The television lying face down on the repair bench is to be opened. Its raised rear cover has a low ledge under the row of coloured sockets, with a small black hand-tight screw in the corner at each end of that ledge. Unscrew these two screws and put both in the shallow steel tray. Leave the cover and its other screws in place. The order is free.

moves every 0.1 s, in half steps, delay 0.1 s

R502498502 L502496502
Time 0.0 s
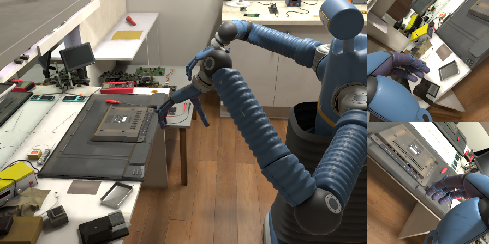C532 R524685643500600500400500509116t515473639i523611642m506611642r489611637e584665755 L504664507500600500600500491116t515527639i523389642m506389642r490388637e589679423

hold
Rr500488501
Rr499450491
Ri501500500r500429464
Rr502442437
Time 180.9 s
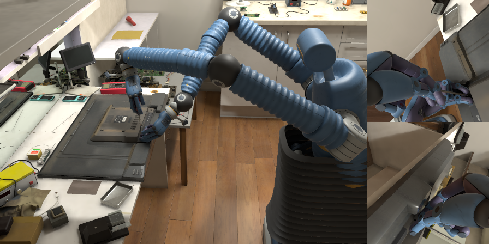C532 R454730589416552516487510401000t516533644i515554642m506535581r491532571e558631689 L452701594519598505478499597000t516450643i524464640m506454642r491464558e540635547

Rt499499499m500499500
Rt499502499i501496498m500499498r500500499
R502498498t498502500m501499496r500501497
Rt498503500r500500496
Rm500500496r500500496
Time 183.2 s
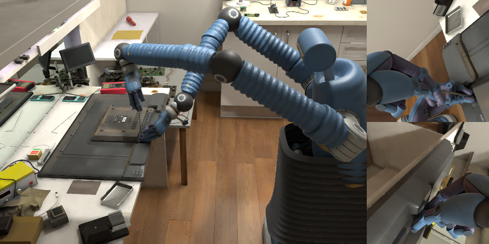C532 R454730589416552516487510401000t517535644i515553643m507536578r491533564e558631690 L452697595519598505478499597000t516450643i524464640m506454642r491464558e542632550

R500494498 L504480499e499506516
R500492498 L504476499e502502523
R502492500 L504476499e504502525
R502492500 L502480498e500508522
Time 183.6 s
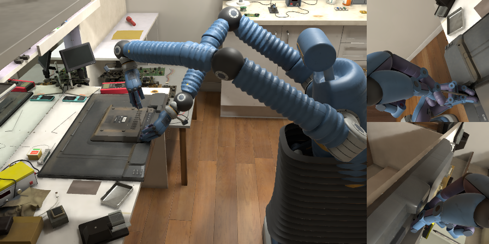C532 R454729589416552516487510401000t517535644i515552642m507536578r491533564e558630689 L452693594519598505478499597000t516450643i524464640m506454642r491464558e544629552

L502484500e496512522
R500492498i500497499m500499496 L502488498e495512515
R502492498
hold
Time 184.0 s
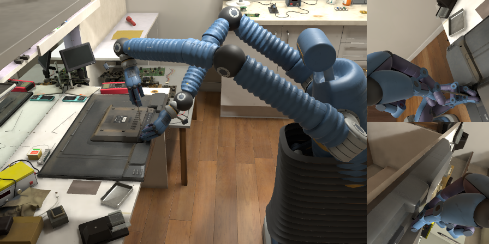C532 R454729589416552516487510401000t517536644i515550642m507535577r491533564e558629689 L452691595519598505478499597000t516450643i524464640m506454642r491464558e545628554

Rt498503499i500498499
hold
Rt498501499i500498500m500499504r500499506
Rt498500500i499496501 L502496498
Ri500496500
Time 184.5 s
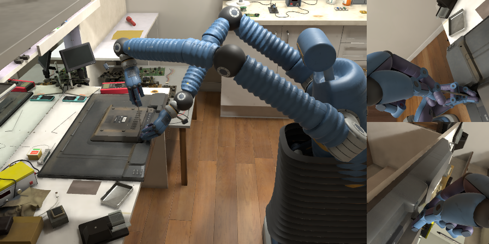C532 R454729589416552516487510401000t517536643i515550643m507535579r491532569e558629689 L452691594519598505478499597000t516450643i524464640m506454642r491464558e545628554

Rt498502500i500498499
R500494498t498501500i500501499
R500492498t498496501i500505500
R500488500t498489501i500510500
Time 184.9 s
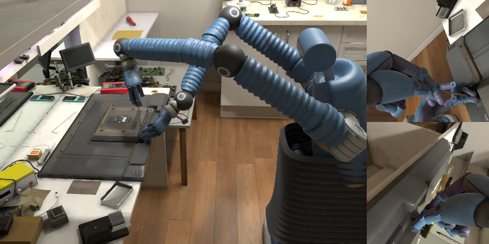C532 R454728589416552516487510401000t516535644i515550642m506534580r491532570e559629689 L452691594519598505478499597000t516450643i524464640m506454642r491464558e545628554

R500488500t498487501i500511500
R502488498t498490500
R502492498i500503500
Rt499497499
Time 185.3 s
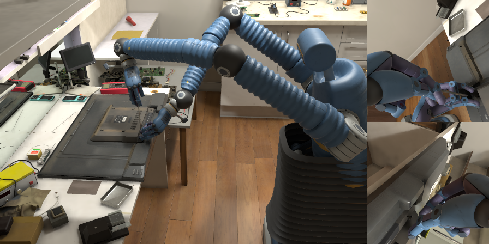C532 R454727589416552516487510401008t516524645i515561642m506533580r491532570e559628689 L452691594519598505478499597000t516450643i524464640m506454642r491464558e545628554

Rm500501501
hold
L502500498500502500500
Rt499496499 L504514499500516500500e488516490
L506530501500530500500e488516472
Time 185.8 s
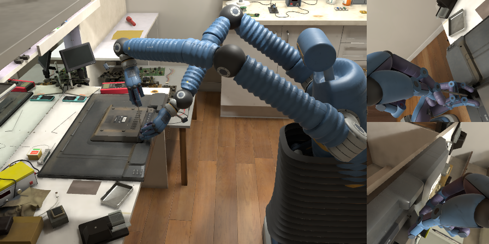C532 R454727589416552516487510401007t516525644i515561642m506533581r491532570e559628689 L452692594519598505479499598000t516450643i524464640m506454642r491464558e544628553

L510534500502542500500e483514457
Rt499496498m499501501 L510528500502544500500e480518448
L510516500500538500500e480524450
L508512499500528500500e480526464
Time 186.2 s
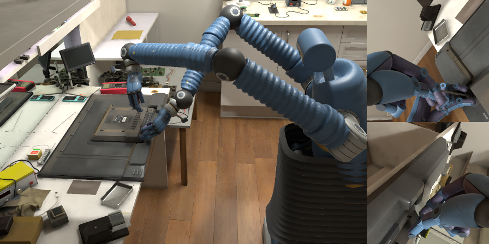C532 R454727589416552516487510401005t517527644i515561642m506533581r491532570e559628689 L453698594520598500508499600000t516450643i524464640m506454642r491464558e543629542

Rm500501501 L504508499500516500500e485524483
hold
Rt499493499
hold
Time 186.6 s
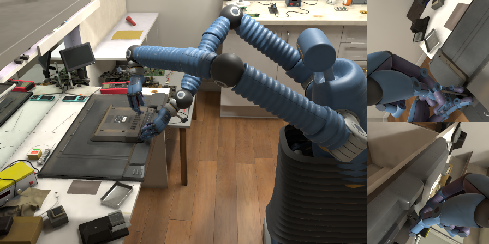C532 R454727589416552516487510401005t517528644i515562642m506534581r491532570e559628689 L453700594520598498518499598000t516450643i524464640m506454642r491464558e542630539

hold
hold
L502498500
Rm500501500
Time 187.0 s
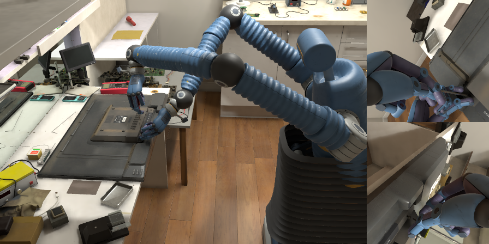C532 R454727589416552516487510401007t517526644i515562642m506534582r491532570e559628689 L454700594520598498518499598000t516450643i524464640m506454642r491464558e542630539

hold
hold
L502498500
L502502500
Rt498496499 L502502498
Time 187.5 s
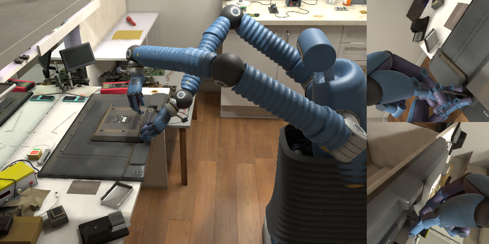C532 R454727589416552516487510401007t517526644i515562642m506534581r491532570e559628689 L453701595520598498518499598000t516450643i524464640m506454642r491464558e541631539

L502500498
L502500498
L504500501500506500500
L506500499500518500500
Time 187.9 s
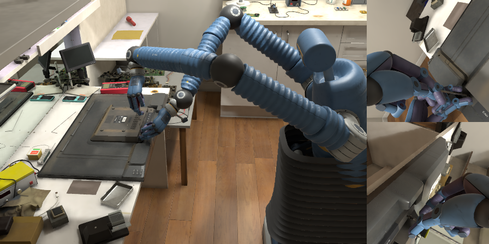C532 R454727589416552516487510401007t516526644i515562642m506534581r491532570e559628689 L454701594520598497519499598000t516450643i524464640m506454642r491464558e541631538

L508500499500530500500e496506477
L511500498500540500500e491514458
L511502496502548500500e494508452
L511502494502554500500e502498452
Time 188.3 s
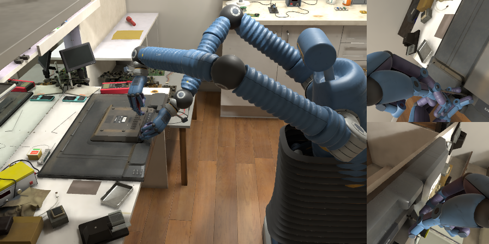C532 R454727589416552516487510401007t516526644i515562642m506534581r491532570e559628689 L455702594518598492544499590000t517450642i524463640m506454642r491464558e542630530

L511502496500546500500
L506502499500524500500
hold
hold
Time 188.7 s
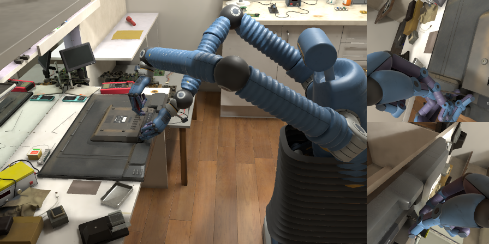C532 R454727589416552516487510401007t516526644i515562642m506534581r491532570e559628689 L456702593516598489562499579000t517450642i524464640m506454642r491464558e543628525

hold
L509504493502542498500e489528443
L514504488502586498500e497526396
L516504478502606500500e507524375
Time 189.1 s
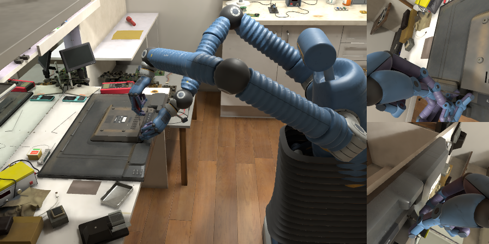C532 R454727589416552516487510401007t516526644i515562642m506534581r491532570e559628689 L457702592513598485581499558000t517450642i524463640m506454642r491464558e544630515

R502494498 L513504480502608500500e512526376
L510504479502608498500e510540376
R500498500 L506504479502608498500e508556380
L503504480502604498500e504568391
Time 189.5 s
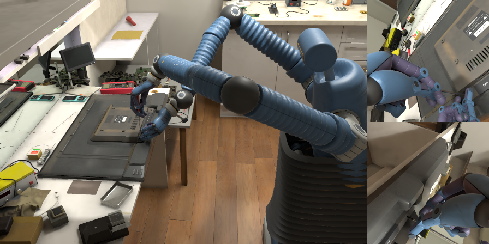C532 R454727589416552516487510401007t516526644i515562642m506534581r491532570e559628689 L458702588498598480599499486000t517449642i524463640m506454642r491464558e548635490

L499504482502600498500e497578408
L497504483502594498500e492582424
L494504485502590498500e487584441
L492504488502582498500
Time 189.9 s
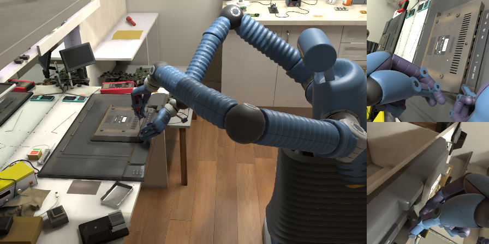C532 R454727589416552516487510401007t516526644i515562642m506534581r491532570e559628689 L456702585486598486568499427000t517449642i524463640m506454642r491464558e548648473

L491504490500574498500
L493502495500550498500
L498502500500524498500
Lt501476492i494509495
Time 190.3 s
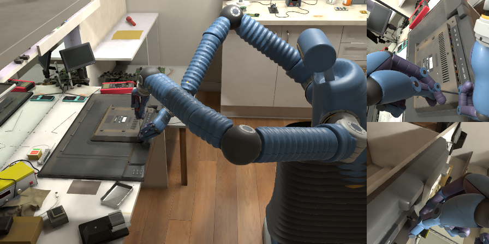C532 R454727589416552516487510401007t516526644i515562642m506534581r491532570e559628689 L454702584482598492538500407000t517449642i524463640m506454642r491464558e546659470

Rt499496500m501500499
L502502500
Rm501500500 L504502503500490498500e499494506
Rt499497499 L507502505500460498500
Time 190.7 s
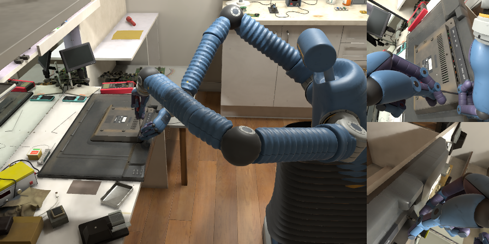C532 R454727589416552516487510401009t516524644i515561642m506534581r491532570e559628689 L455702584482598492539500408000t517449642i524463640m506454642r491464558e546658470

Rm500501501 L512502510498430498500
L514502514498414498500e508424548
L511502518498410498500e503424565
L507504517498408500500e497430581
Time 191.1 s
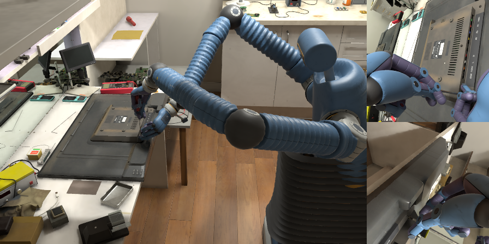C532 R454726589416552516487510401008t516525644i515561642m506534581r491532570e559628689 L457702586490598484581499442000t516449642i524463640m506454642r491464558e549643477

L503504519498402500500e490440598
L499502520498396498500e483450615
L495502519498394498500e477464624
Rt499496498m499501501 L493502519498394500500e475478628
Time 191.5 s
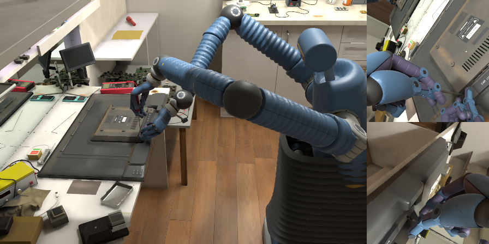C532 R454727589416552516487510401008t516525644i515561642m506534581r491532570e559628689 L457702589504598482600498509000t516449643i524463640m506454642r491464558e547631497

L491502519498394500500e472492629
L487502516498394500500e468508629
R502496500 L484502513498396500500e466524622
L482502509498396500500e465538612
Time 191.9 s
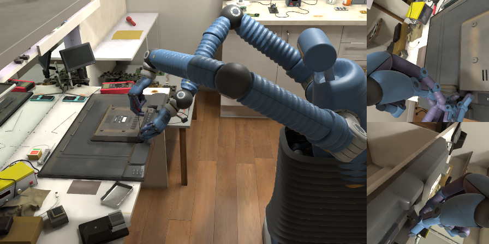C532 R454727589416552516487510401005t517528644i515562642m505535582r491532570e559628689 L455701593516598489567498574000t516449643i524464640m506454642r491464558e542630521

Rt499494499 L483502505498396500500e463552603
L483502503498402500500e465560587
L486502500498412502500e476544581
L488502498498426502500e494520584
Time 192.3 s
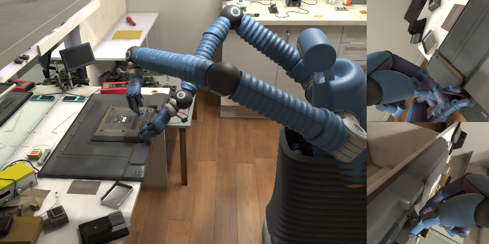C532 R454727589416552516487510401007t517527644i515562642m505535582r491532570e559628689 L452702594520598500506499600000t516449643i524463640m506454642r491464558e537638538

Rm501500500 L490502496500436502500e508502588
L492500497500452502500e509502579
L494500497500472502500e505506554
L498498498500486502500
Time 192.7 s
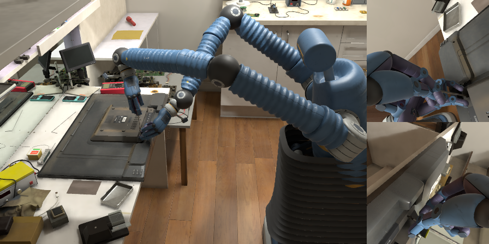C532 R454727589416552516487510401007t517526644i515562642m506534582r491532570e559628689 L450702594519598506472499596000t516449643i524463640m506454642r491464558e540636552

L498496498502492502500e498512522
L498496498502494502500
L500496498500494502500
R502496500 L502494498e496512513
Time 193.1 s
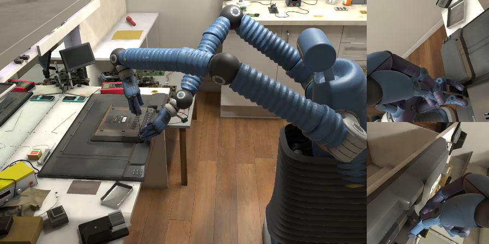C532 R454727589416552516487510401007t517526644i515562642m506534582r491532570e559628689 L450701594519598507467499594000t516449643i524463640m506454642r491464558e540636554

Rm500500501
hold
hold
L500496498
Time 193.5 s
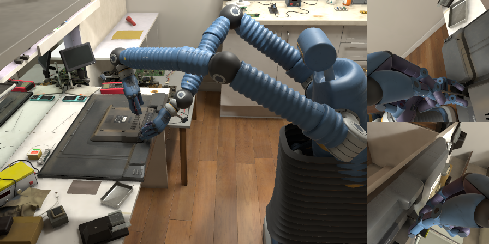C532 R454727589416552516487510401007t517526644i515562642m506534582r491532570e559628689 L450701594519598508466499594000t516449643i524463640m506454642r491464558e541635555

hold
hold
R502500498t499501498i500498500
R500504498i500495500
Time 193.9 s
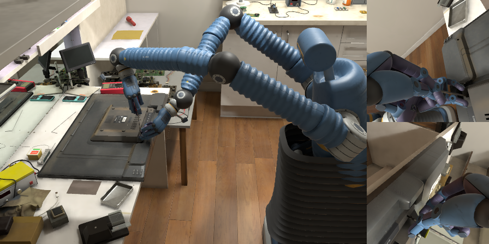C532 R454727589416552516487510401005t517528644i515561642m506534582r491532570e559628689 L450701594519598508466499594000t516449643i524463640m506454642r491464558e541635555

R500508498i500495500
R500508500i499496500
R502506500t498495499
R502504498i500499500
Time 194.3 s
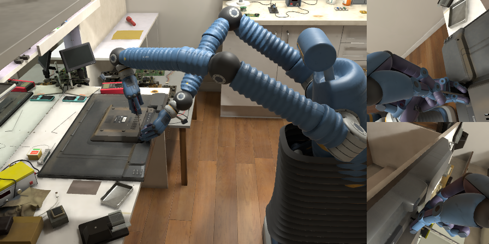C532 R453729589416552516487510401000t517532644i515556643m506534582r491532570e558630689 L450701594519598508466499594000t516449643i524463640m506454642r491464558e540635555

R502504498
R502504498
hold
R502498498
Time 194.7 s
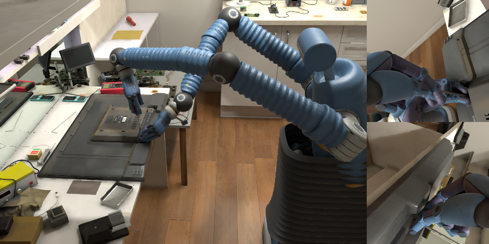C532 R454730589416552516487510401000t517532644i515556643m506534582r491532570e557631689 L450701594519598508466499594000t516449643i524463640m506454642r491464558e540635555

Rt498495499 L502494498
Rt498494499
Rt497494499
Rt498496499 L502498498502500502500
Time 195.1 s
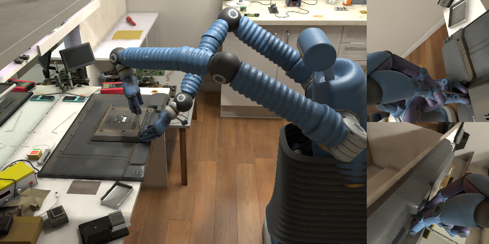C532 R454730589416552516487510401000t516530644i515556643m506534582r491532570e557631689 L449701594519598508466499594000t516449643i524463640m506454642r491464558e541635554

R502498500t499497499
hold
Ri500499499
hold
L502496498
L502492498
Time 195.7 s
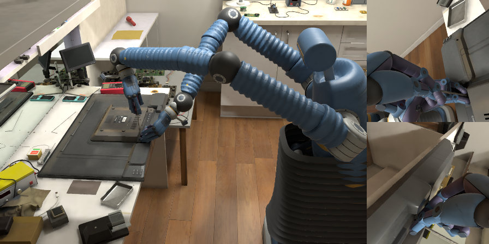C532 R454730589416552516487510401000t516531644i515556642m506534583r491532570e557631690 L449701594518598508466498594000t516449643i524463640m506454642r491464558e541634554

Rt498495499 L504486499500500502500
L505478497
Rt497494499i499499500 L505480497
Rt498495499
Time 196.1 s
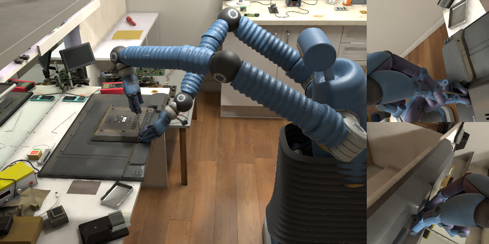C532 R454730589416552516487510401000t516531644i515555642m506534583r491532570e557631690 L450698594517598508466498594000t516449643i524463640m506454642r491464558e542633554

Rt499497499
Ri500500501
hold
Rt499496499
Ri500500499 L504496501500510500500t500477492
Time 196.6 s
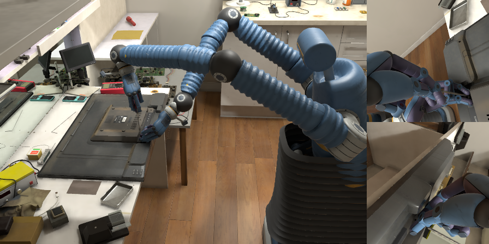C532 R454730589416552516487510401000t516531644i515555643m506534583r491532570e557631690 L450698594517598508466498594000t516449643i524463640m506454642r491464558e542633554

R503498496 L506494503500524500500e494510497
R503496494 L508486503500534500500e494506485
L510476502500534500500e494504477
Rt498495500 L510466500500530500500e496500477
